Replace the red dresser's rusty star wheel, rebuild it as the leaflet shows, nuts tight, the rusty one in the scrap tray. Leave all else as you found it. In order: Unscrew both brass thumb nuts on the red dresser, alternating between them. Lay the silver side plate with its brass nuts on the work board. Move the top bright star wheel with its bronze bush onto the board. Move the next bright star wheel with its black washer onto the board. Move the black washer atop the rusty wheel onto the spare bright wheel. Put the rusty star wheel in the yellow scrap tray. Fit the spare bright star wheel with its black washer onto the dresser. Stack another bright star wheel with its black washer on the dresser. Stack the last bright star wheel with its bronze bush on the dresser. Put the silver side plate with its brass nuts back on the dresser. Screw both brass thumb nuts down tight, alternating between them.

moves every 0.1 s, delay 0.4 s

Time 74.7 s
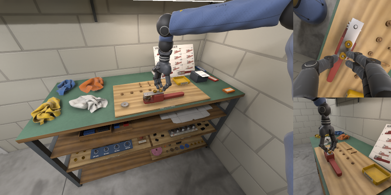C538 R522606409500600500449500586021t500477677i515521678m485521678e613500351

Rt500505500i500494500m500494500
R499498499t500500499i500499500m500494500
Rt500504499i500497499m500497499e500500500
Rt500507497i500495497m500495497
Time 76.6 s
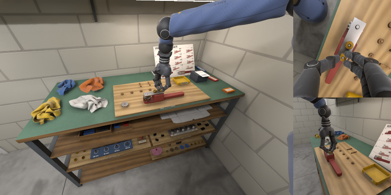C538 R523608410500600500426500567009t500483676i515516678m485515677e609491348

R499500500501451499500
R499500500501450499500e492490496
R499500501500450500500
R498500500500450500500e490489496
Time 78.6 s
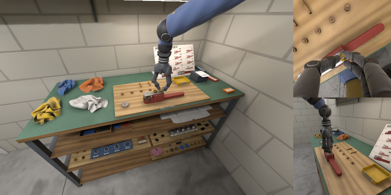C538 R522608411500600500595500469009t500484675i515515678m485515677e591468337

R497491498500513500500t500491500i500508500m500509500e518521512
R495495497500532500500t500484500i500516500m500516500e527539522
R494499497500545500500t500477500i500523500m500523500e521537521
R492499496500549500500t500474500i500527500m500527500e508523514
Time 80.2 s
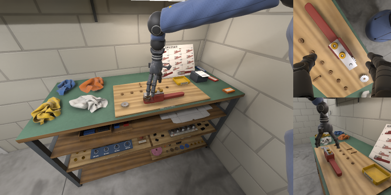C538 R511603407500600500444500417152t500411676i515586678m485586678e602489349

R498502499e498498500
R499501499e497494497
R500500498e497494497
R500500499500500500500e499497499
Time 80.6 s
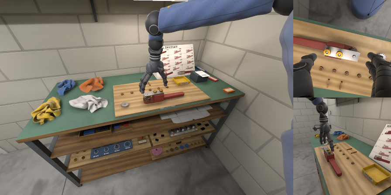C538 R509603406500600500405500469152t500412677i515586678m485586678e601492351

R499499499
hold
hold
hold
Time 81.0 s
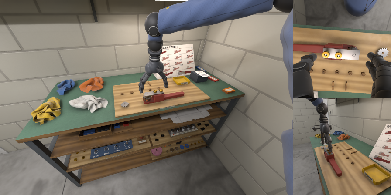C538 R509604406500600500404500472152t500412677i515586678m485586678e600489350

R500505499
R501511500
R501517500
R500518500
R499515499
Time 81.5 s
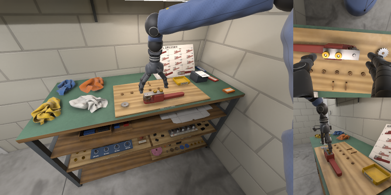C538 R509604406500600500404500472152t500412677i515586678m485586678e600489351

R499509499
R499504498
hold
hold
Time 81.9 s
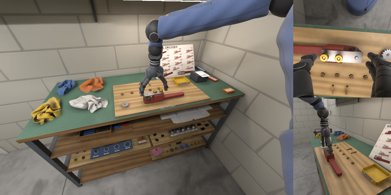C538 R509612406500600500404500472152t500412677i515586678m485586678e600494353

Rt500505500i500496500m500496500
Ri500495500m500495500
Rt500505500i500495500m500495500
Rt500503500i500495500m500495500
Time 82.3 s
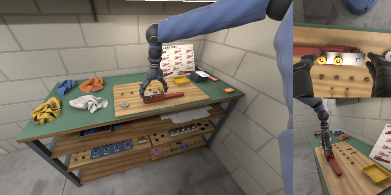C538 R509614406500600500404500472152t500412677i515586678m485586678e601495354

Rt500503500i500495500m500495500
Ri500496500m500495500
Rt500503500i500496500m500496500
Rt500503500i500501500m500501500
Rt500506502i500495501m500495501
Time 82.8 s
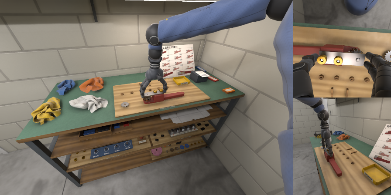C538 R509614406500600500404500472137t500419677i515578678m485578678e601495354

Rt500514503i500489502m500488502
Rt500521504i500482503m500482503
Rt500520503
Rt500522502i500482502m500482502
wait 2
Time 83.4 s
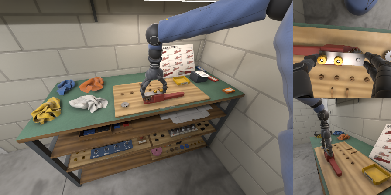C538 R509614406500600500404500472132t500422677i515576678m485576678e601495354

hold
R499497499
R499494499
R499492499500499500500e499497498
R499492499e499496498
R499492499500500500500
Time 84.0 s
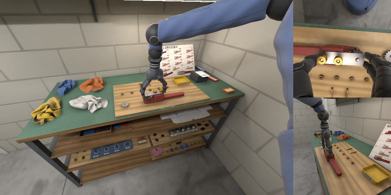C538 R509614406500600500404500472130t500422677i515575679m485575679e601495354

R499492499
R500492499
R500492499
R499492499
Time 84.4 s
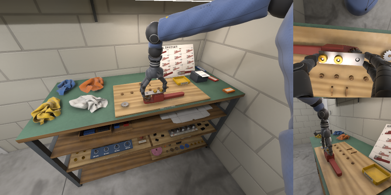C538 R509611406500600500404500471130t500422677i515575679m485574679e600493352

R499492499
R499492499
R499493498
R499495498
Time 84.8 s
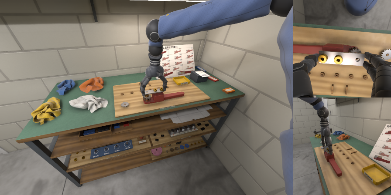C538 R509609406500600500404500471130t500422677i515575679m485575679e601492352

hold
hold
hold
R498495502
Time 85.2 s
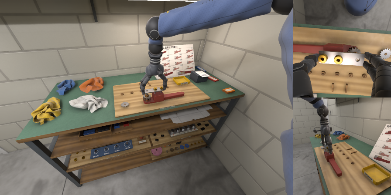C538 R509607406500600500404500471130t500422677i515575679m485575679e601491351

R497493506
R495494513
R493495520e484501506
R490498528e478503509
R488500534e474506513
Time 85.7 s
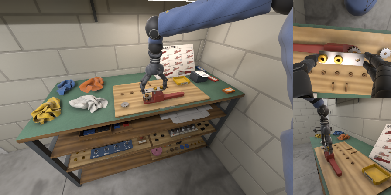C538 R509606407500600500404500471130t500422677i515575679m485575679e600491351

R486505540e469510516
R485508545e464514518
R485512546e462518519
R485512546e460519518
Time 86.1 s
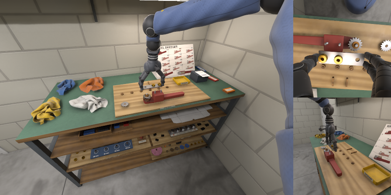C538 R506606417500600499404500471130t500422677i515575679m485575679e594490353

R486513543e461520517
R487512540e462521515
R489510535e464520513
R490510529e468520511
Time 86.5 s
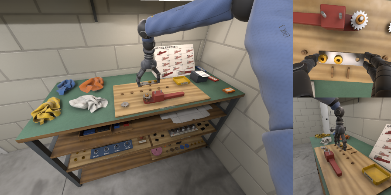C538 R499612439500600499404499471130t500422677i515575679m485574679e575497362

R492510523e474519510
R494513517e480519509
R496514509e488517507
R498514503501501500500e494515506
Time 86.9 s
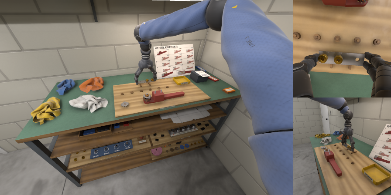C538 R495617453500600499404499471130t500422677i515575679m485574679e563503366

R499510501
R500505500
R500502498
hold
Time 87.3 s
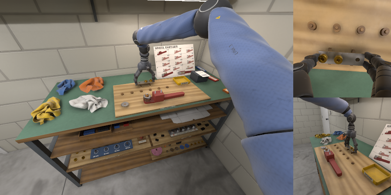C538 R493624460500600499404499472130t500422677i515575679m485574679e556511370

hold
hold
R499498499
R499499499t500518503i500485502m500485502
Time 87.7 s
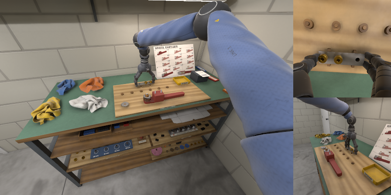C538 R493626460500600500404500472130t500422677i515575679m485574679e556512370

Rt500513503i500488502m500487502
Rt500506503i500498502m500497502
Rt500496502i500510501m500505502
Rt500488499i500515499m500510500
Rt500487499m500509500
Rt500492498m500509498
Rt500497499m500507499
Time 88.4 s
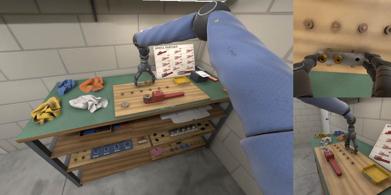C538 R493626460500600500404500472132t500421677i515575679m485575679e556512370

Ri500501500m500505499
Ri500501500
R499494499
R499489498t500505500i500495500m500496500
